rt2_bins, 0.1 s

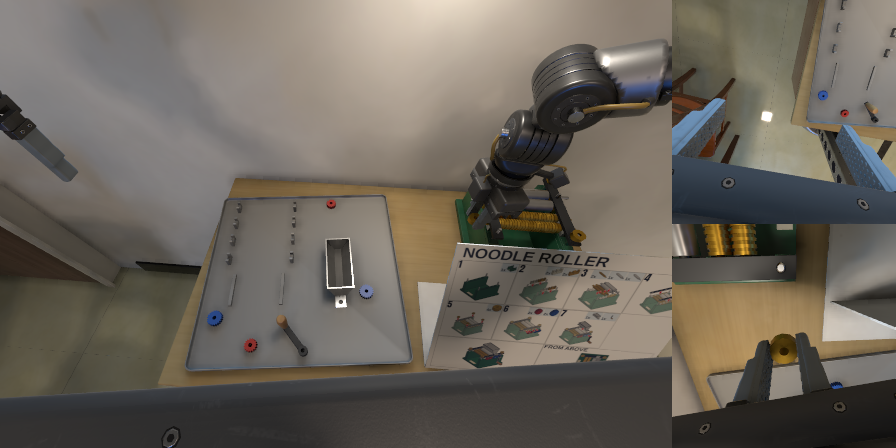R 450 -317 181, 0 0 -100, -100 -5 0, 24. L 420 400 396, 0 0 -100, -17 -98 0, 110. Base. Head -3 56. Camera 121 -4 668, 56 -3 -83, -5 -100 0

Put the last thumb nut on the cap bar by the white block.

0 127 113 131 128 128 143 255 128 128 128 128 128 128 0 128 128 128 128 128
